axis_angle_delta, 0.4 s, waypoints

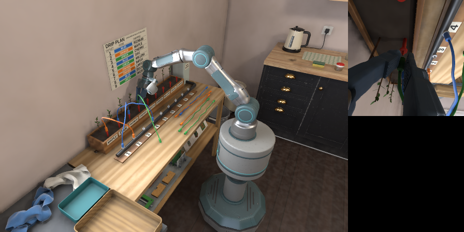R 724 -15 159, 21 42 -88, -85 53 5, 12. Base. Camera 170 1177 1001, 21 -78 -60, -97 -25 -1

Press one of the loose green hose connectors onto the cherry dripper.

position: 0.0 0.2 -0.2; rotation: -0.35 0.89 0.31 0.1; gripper: 0.0
base: 0.0 0.0 0.0
